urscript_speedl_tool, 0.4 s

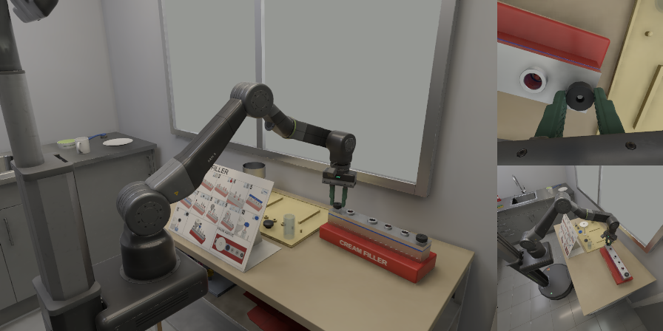R 311 529 1141, 0 100 0, -88 0 47, 30. Base. Camera 665, -1 32 95, 100 2 0

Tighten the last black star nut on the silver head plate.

speedl(in_tool([0.001, -0.001, 0.000, 0.00, 0.00, 0.00]), a=5)
rq_move(162)
set_base([0.000, 0.000, 0.000])
